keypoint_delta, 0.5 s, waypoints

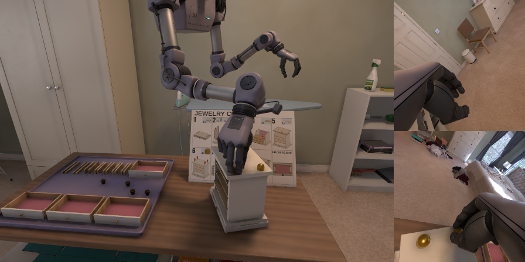R 108 301 526, 0 100 -1, -52 0 -85, 11, tips 18 34 123, 21 57 125, 5 64 127, -12 43 56, -28 40 51. L 490 138 1206, 12 99 0, -82 10 56, 25, tips 15 -27 124, 22 -67 125, 5 -66 125, -13 -67 122, -32 -68 110. Base. Camera 1329, -1 35 94, 100 2 0

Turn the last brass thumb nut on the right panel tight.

R500500501508500514493501488t498494500i501512500m500504499r500498507l501497507 L500500500496501503503500498t500500500i500500501m500500500r500500500l500500500 B500500500
